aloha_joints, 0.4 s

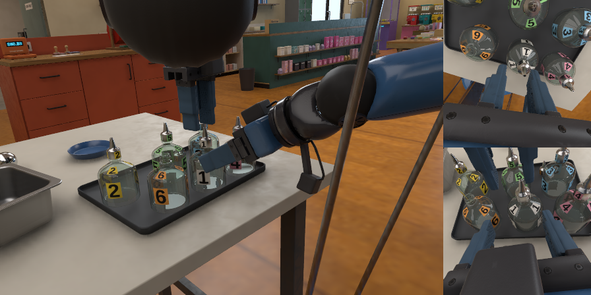R joints -53 -14 90 -43 -23 50, 387 96 81, 71 50 -50, 58 -82 0, 72. L joints -15 1 104 0 -106 -130, 430 122 133, 0 0 -100, 58 -82 0, 32. Torso joints 802. Base. Camera -109 255 282, 90 -28 -34, -32 -95 -5
[-0.256, 0.026, 1.823, 0.005, -1.847, -2.267, 0.34, -0.932, -0.237, 1.566, -0.759, -0.408, 0.876, 0.77, 0.802, 0.000, 0.000, 0.000]

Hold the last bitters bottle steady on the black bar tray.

[-0.173, -0.034, 1.911, 0.003, -1.878, -1.777, 0.34, -0.870, -0.250, 1.650, 0.042, -0.348, -0.050, 0.77, 0.802, 0.000, 0.000, 0.000]
